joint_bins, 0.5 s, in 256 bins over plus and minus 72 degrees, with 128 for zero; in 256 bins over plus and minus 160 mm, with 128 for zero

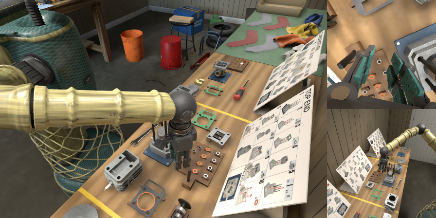R joints 133 47 40 101 -64 -71 6, 749 -338 70, 0 0 -100, -51 86 0, 35. Torso joints 464. Base. Camera 827 -738 655, -22 71 -66, 96 26 -4

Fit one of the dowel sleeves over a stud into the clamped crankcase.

125 128 127 128 126 132 124 40 128 128 128 128
